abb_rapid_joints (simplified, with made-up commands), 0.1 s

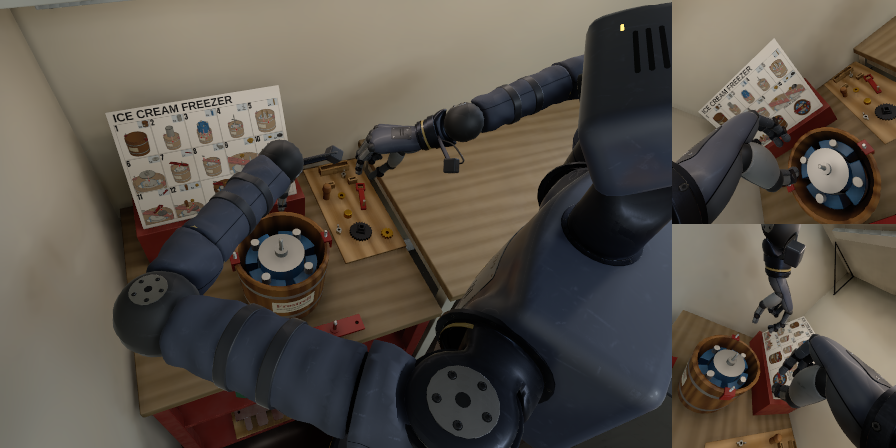R joints 90 79 -110 138 27 -32 56, 446 -186 410, 32 17 -93, 75 56 36, 6, tips 15 32 125, 15 62 126, 6 44 74, -10 40 66, -22 39 59. L joints 84 22 -94 97 54 -60 55, 560 -28 376, -1 0 -100, -87 50 1, 39, tips 15 -20 125, 24 -74 125, 7 -74 125, -10 -41 66, -21 -39 60. Torso joints 876. Base. Camera 105 395 1063, 36 -51 -78, -77 -64 6
T_ROB_R: MoveAbsJ [90.3,78.5,-109.9,138.2,26.8,-31.5,56.1], v10, fine, tool0;
T_ROB_R: g_MoveTo 6.1;
T_ROB_R: Set_thumb [14.9,31.9,124.9];
T_ROB_R: Set_index [15.2,62.0,126.0];
T_ROB_R: Set_middle [6.4,43.9,73.8];
T_ROB_R: Set_ring [-9.6,40.0,65.8];
T_ROB_R: Set_little [-21.7,38.7,59.2];
T_ROB_L: MoveAbsJ [84.4,22.0,-94.3,97.1,54.5,-60.4,55.3], v10, fine, tool0;
T_ROB_L: g_MoveTo 39.3;
T_ROB_L: Set_thumb [14.8,-19.6,124.5];
T_ROB_L: Set_index [23.5,-74.2,125.4];
T_ROB_L: Set_middle [6.6,-73.7,125.2];
T_ROB_L: Set_ring [-9.6,-40.7,65.7];
T_ROB_L: Set_little [-21.2,-38.6,59.9];
Set_torso [876.1];
Set_base [0.0,0.0,0.0];

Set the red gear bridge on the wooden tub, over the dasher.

T_ROB_R: MoveAbsJ [81.4,76.0,-103.1,138.1,24.1,-34.9,57.3], v400, fine, tool0;
T_ROB_R: g_MoveTo 6.3;
T_ROB_R: Set_thumb [14.7,31.7,125.0];
T_ROB_R: Set_index [15.0,61.9,126.0];
T_ROB_R: Set_middle [6.3,43.9,74.0];
T_ROB_R: Set_ring [-9.7,39.9,65.8];
T_ROB_R: Set_little [-21.4,38.9,58.9];
T_ROB_L: MoveAbsJ [84.5,22.0,-94.3,97.2,54.7,-60.5,55.3], v10, fine, tool0;
T_ROB_L: g_MoveTo 39.5;
T_ROB_L: Set_thumb [15.5,-19.5,124.5];
T_ROB_L: Set_index [23.4,-74.1,125.4];
T_ROB_L: Set_middle [6.6,-73.6,125.2];
T_ROB_L: Set_little [-21.0,-38.6,60.0];
Set_torso [875.2];
